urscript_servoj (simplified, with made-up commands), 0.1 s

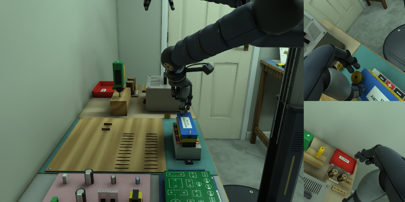R joints 100 47 -71 121 -106 98 -110, 485 -155 437, 0 0 -100, 100 0 0, 96, tips 15 -12 123, 21 106 124, 4 106 125, -13 107 122, -28 104 102. L joints 75 62 -106 108 114 -51 -80, 379 215 100, -1 1 -100, 30 95 0, 32, tips 15 -23 125, 24 -71 126, 6 -70 126, -10 -41 64, -21 -39 59. Torso joints 838. Base. Camera 443 1026 430, 6 -93 -35, -100 -6 1
right: servoj([1.7431, 0.8218, -1.2456, 2.1188, -1.8582, 1.7061, -1.9161])
right: rq_move(0)
right: set_thumb([0.015, -0.012, 0.123])
right: set_index([0.021, 0.106, 0.124])
right: set_middle([0.004, 0.106, 0.125])
right: set_ring([-0.013, 0.107, 0.122])
right: set_little([-0.028, 0.104, 0.102])
left: servoj([1.3072, 1.0900, -1.8462, 1.8770, 1.9887, -0.8955, -1.3933])
left: rq_move(169)
left: set_thumb([0.015, -0.023, 0.125])
left: set_index([0.024, -0.071, 0.126])
left: set_middle([0.006, -0.070, 0.126])
left: set_ring([-0.010, -0.041, 0.064])
left: set_little([-0.021, -0.039, 0.059])
set_torso([0.838])
set_base([0.000, 0.000, 0.0000])

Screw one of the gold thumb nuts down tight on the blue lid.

right: servoj([1.7426, 0.8224, -1.2459, 2.1176, -1.8590, 1.7053, -1.9177])
left: servoj([1.3306, 1.1862, -1.9192, 1.9992, 1.8249, -0.6336, -0.9960])
left: rq_move(170)
left: set_thumb([0.016, -0.023, 0.125])
left: set_ring([-0.010, -0.041, 0.065])
set_base([0.000, 0.000, 0.0001])
